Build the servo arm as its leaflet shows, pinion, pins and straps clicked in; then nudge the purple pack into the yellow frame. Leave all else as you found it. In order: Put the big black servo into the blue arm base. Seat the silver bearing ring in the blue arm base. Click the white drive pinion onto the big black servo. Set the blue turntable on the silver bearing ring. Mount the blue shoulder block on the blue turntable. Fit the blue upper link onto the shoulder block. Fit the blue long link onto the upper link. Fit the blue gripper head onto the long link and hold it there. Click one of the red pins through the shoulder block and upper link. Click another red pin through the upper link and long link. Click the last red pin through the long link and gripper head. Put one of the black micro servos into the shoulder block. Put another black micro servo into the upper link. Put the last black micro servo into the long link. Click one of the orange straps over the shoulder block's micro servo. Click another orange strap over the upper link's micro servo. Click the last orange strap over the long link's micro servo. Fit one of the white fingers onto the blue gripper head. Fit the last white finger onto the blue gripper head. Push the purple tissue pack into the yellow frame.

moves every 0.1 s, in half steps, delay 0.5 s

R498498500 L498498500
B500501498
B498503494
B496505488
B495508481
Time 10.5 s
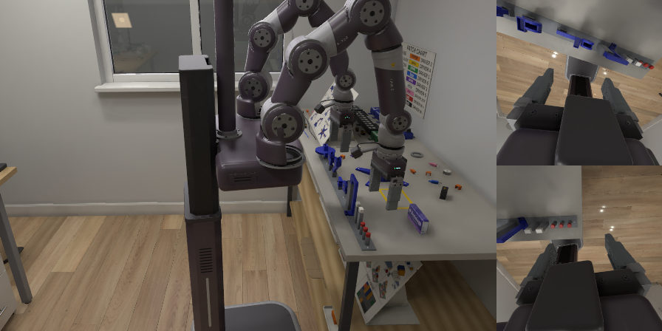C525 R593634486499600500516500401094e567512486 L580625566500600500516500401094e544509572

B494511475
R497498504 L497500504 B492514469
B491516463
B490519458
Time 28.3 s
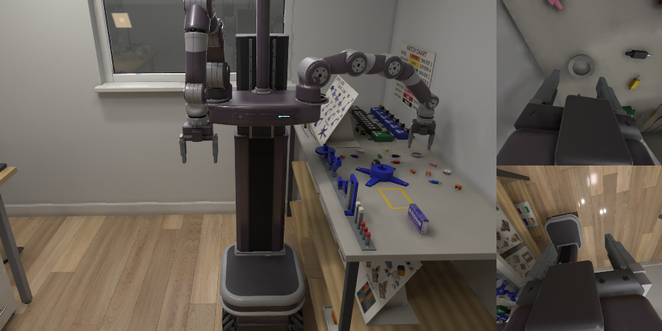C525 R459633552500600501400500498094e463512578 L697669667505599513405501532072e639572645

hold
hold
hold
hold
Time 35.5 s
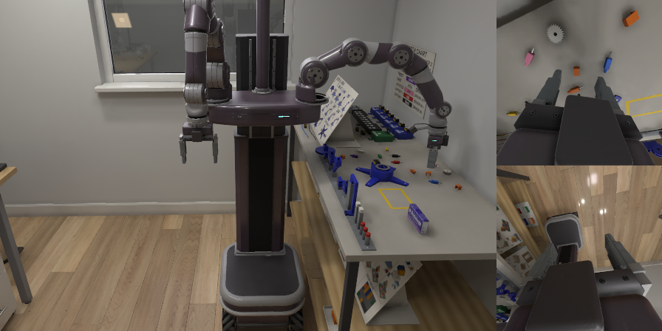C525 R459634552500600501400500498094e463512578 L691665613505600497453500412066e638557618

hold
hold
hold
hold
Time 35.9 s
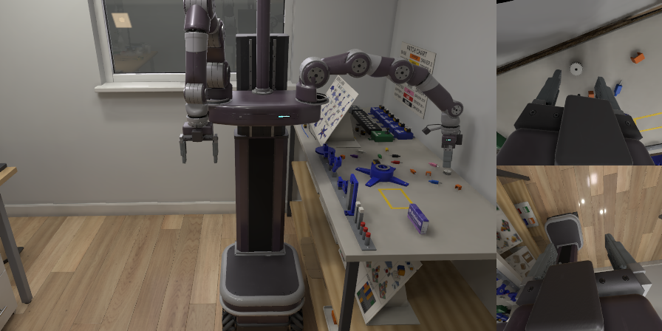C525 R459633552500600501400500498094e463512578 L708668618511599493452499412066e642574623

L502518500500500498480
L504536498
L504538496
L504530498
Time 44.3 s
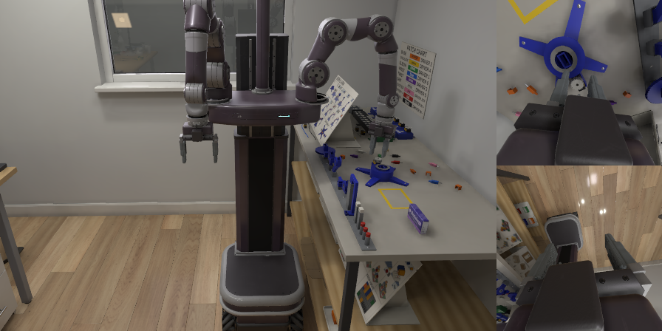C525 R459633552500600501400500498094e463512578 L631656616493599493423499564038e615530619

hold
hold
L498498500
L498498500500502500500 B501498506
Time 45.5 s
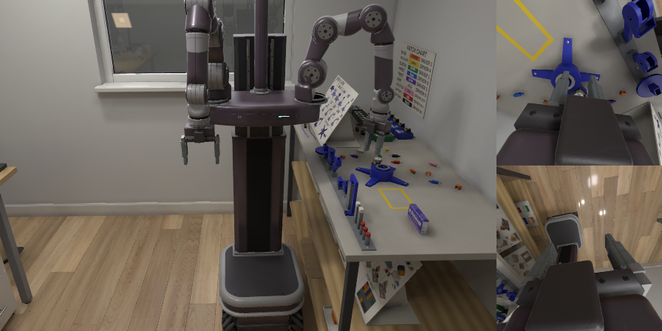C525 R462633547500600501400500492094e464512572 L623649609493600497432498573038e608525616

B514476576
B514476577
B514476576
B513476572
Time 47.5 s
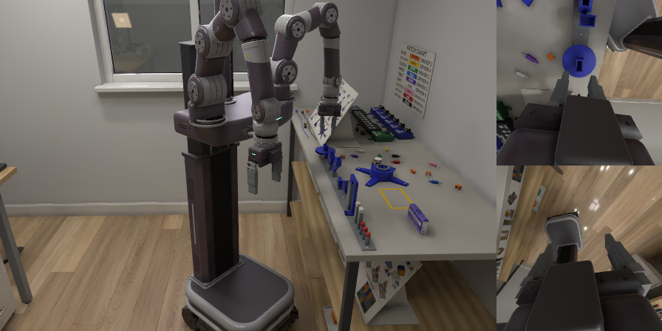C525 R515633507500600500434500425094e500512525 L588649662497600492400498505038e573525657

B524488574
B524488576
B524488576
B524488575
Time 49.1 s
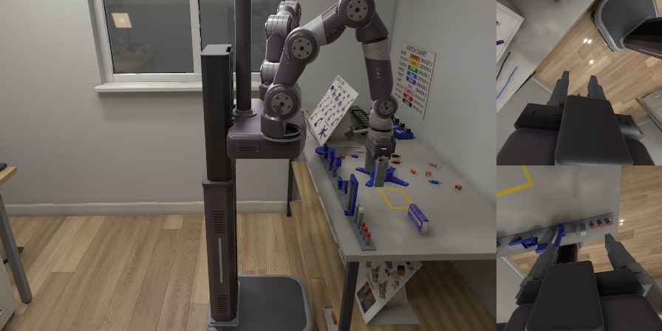C525 R598634520499600500501500400094e573512524 L548649685503600493422498437038e540525671

hold
L519502485502510500497
L540504471502520502500
L557506460504526502500
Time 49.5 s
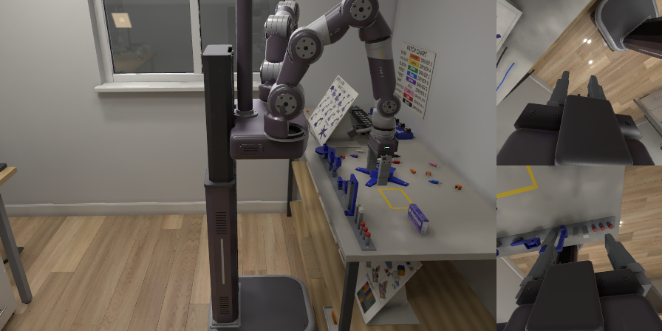C525 R599634521499600500502500400094e573512524 L547649685503600493423498436038e540525671

L570508453504532502500
L576508450504536500500
L576508450504536498500
L576508450504536498500
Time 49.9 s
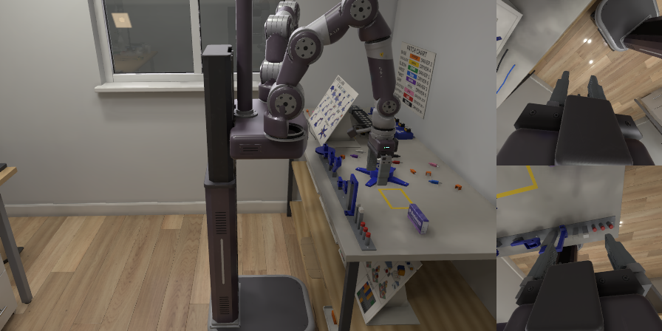C525 R599633521499600500502500400094e573512524 L550650683502600494420498441035e544525670

L578508452502538498500
L578508454502536496500
L571510457502532494500
L548518470502524496500
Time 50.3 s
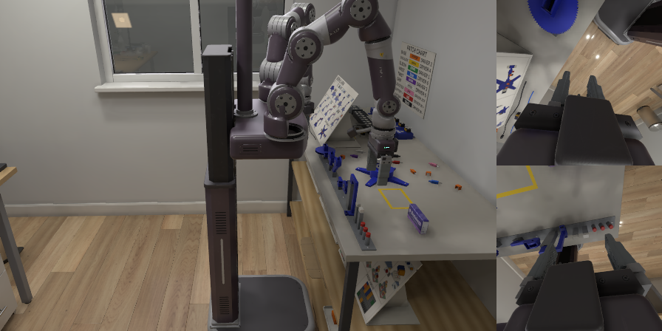C525 R599634521499600500502500400094e573512524 L564652674499600496409497459035e556526665

L525524482500514498500
L511516493
hold
L500498500500500498500
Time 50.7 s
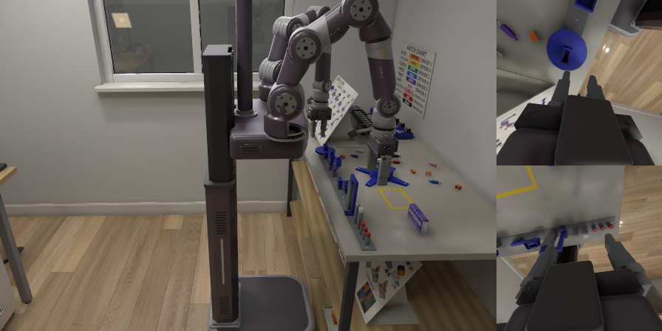C525 R599634521499600500502500400094e573512524 L583655662499600500401499488035e573529654

hold
L498498498
hold
hold
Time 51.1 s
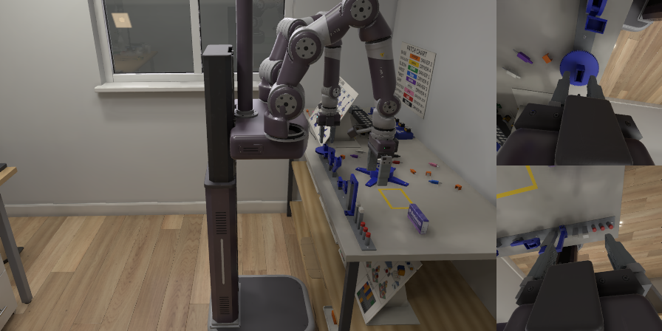C525 R599634521499600500502500400094e573512524 L588659659500600500400500497035e576533652

hold
L496498500
hold
hold
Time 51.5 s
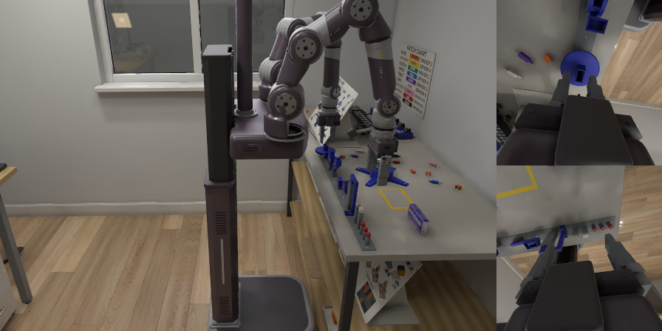C525 R599634521499600500502500400094e573512524 L588659659501600500400501497035e576533652

hold
L498518500
Re498500500 L496536502e527532516
L498536502e531532516
Re500500500 L498530500e527528514
L498516498
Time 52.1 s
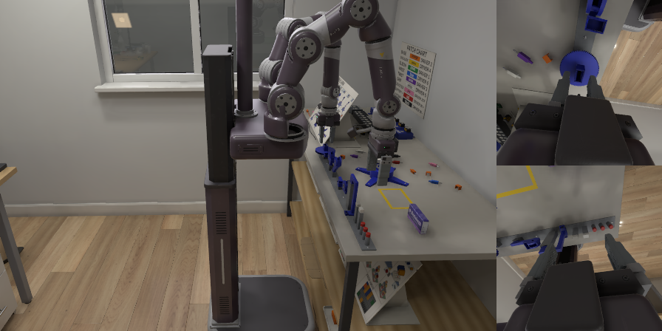C525 R599634521499600500502500400094e573512524 L588659659501600500400501497035e576533652

L496504498
hold
hold
L500498500500500500465
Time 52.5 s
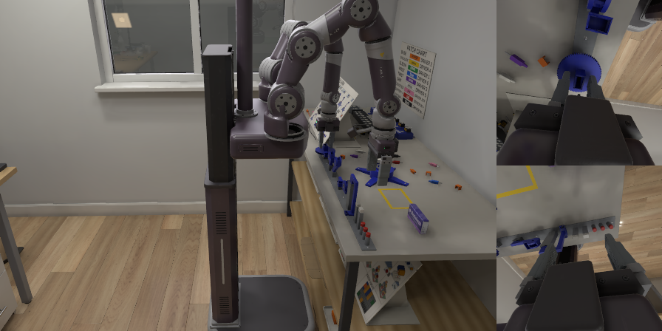C525 R599634521499600500502500400094e573512524 L588666659500600500400500497035e580538655

L500498500
hold
hold
hold
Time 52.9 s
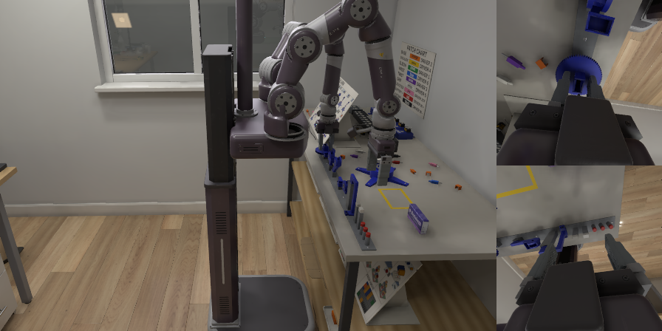C525 R599634521499600500502500400094e573512524 L588667659501600500400501497035e582540656

hold
L498478500
L500456496
L513446483500496500500
L533450466500494500500
L552470444500502500500
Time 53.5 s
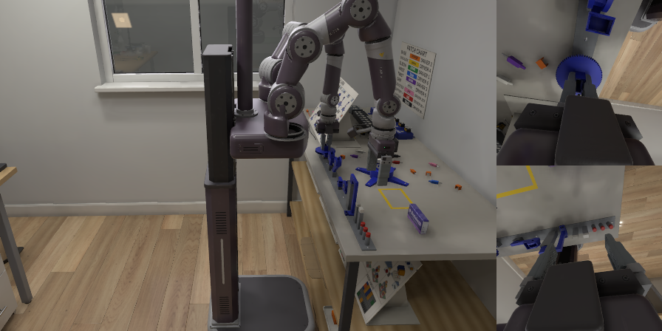C525 R599634521499600500502500400094e573512524 L588667659501600500400501497017e582540656

L570492429500508500500
L576498425500510500500
L578494424498510500500
L576490422
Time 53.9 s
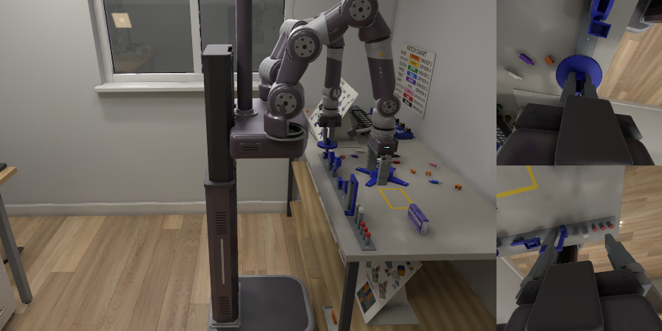C525 R599633521499600500502500400094e573512524 L590658657501600500400501495017e580533652

L576488424498502498500
L576486424498500498500
L578486424498498498500
L578486424498494500500
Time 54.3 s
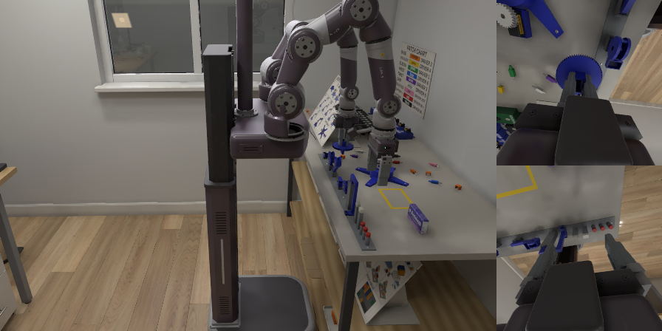C525 R599634521499600500502500400094e573512524 L606656642500600501400500501017e586531639

L572488427498492500500
L552504448498494498500
L530518468
L513514485
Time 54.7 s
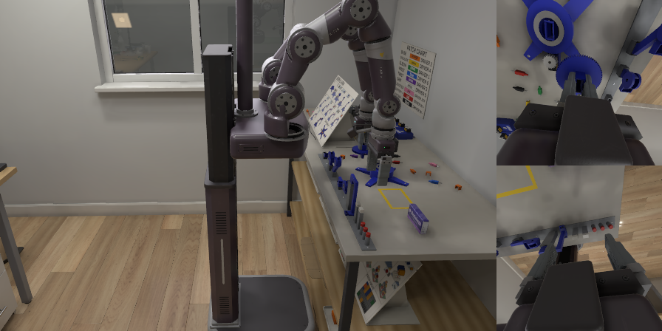C525 R599634521499600500502500400094e573512524 L623653625500600501400500502017e591533626

hold
hold
hold
L498500500
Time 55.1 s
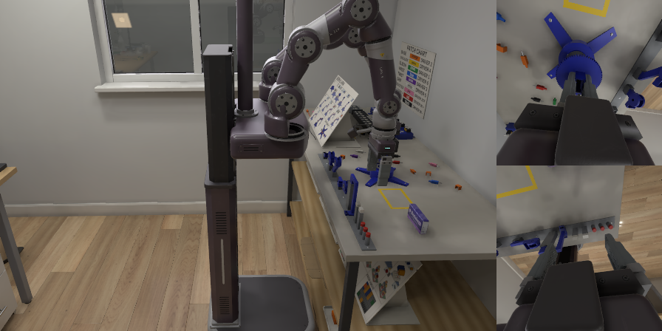C525 R599634521499600500502500400094e573512524 L637653611500600500400500497017e595538617

L500506500
L500508502498500500500
L498508502
L496510502
L496510500
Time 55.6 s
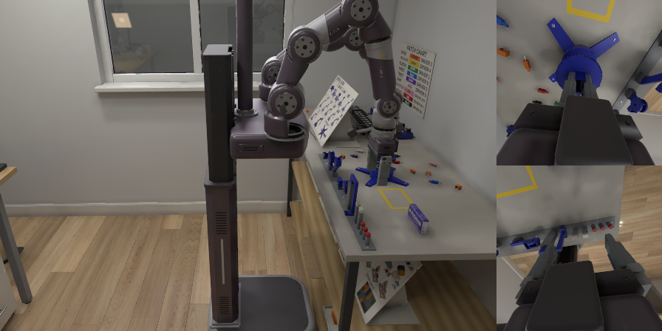C525 R599634521499600500502500400094e573512524 L638654610501600499400501497017e596540616

L498510500
L500510500
L498512500
L498508500
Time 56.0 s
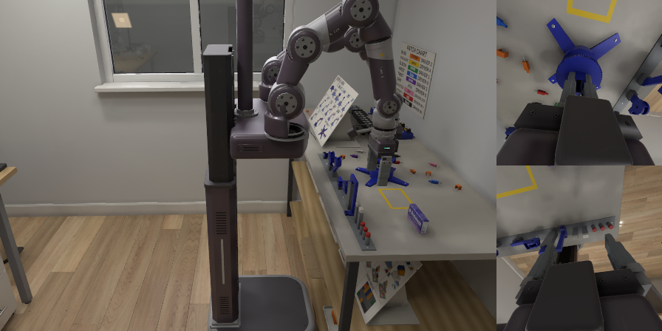C525 R599634521499600500502500400094e573512524 L638656610501600499400501497017e597542616

L498508500
L498510500
L498510500
L498508498
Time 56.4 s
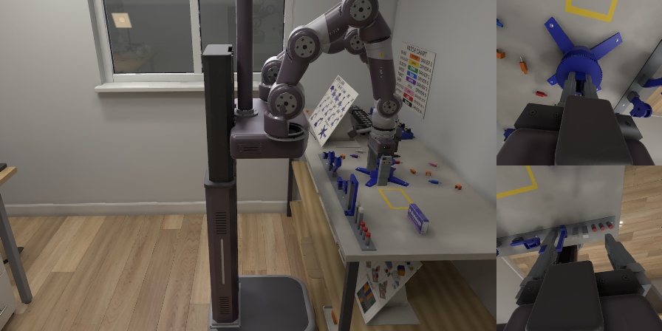C525 R599634521499600500502500400094e573512524 L638659610501600499400501497017e598545616

L498508498
L498508500
L498506500
hold
